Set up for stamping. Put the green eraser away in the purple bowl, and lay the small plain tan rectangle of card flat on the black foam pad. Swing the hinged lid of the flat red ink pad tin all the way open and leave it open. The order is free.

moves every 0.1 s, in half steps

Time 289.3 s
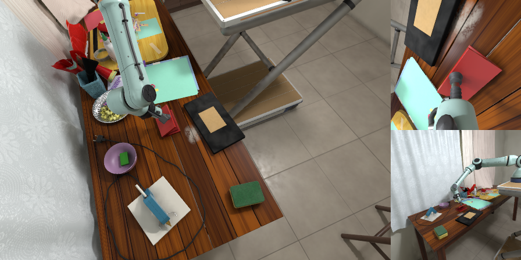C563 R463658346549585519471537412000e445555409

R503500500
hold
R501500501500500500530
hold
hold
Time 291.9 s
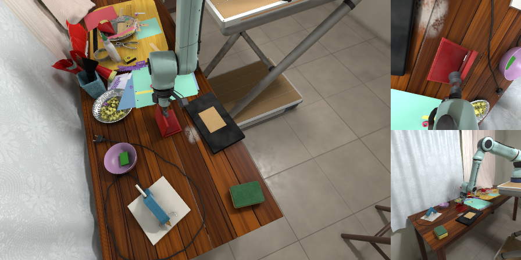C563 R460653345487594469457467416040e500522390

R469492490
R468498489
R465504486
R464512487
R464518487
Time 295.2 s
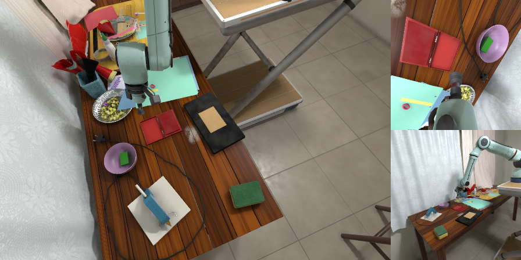C563 R442641341485594470452467419040e483515398

done
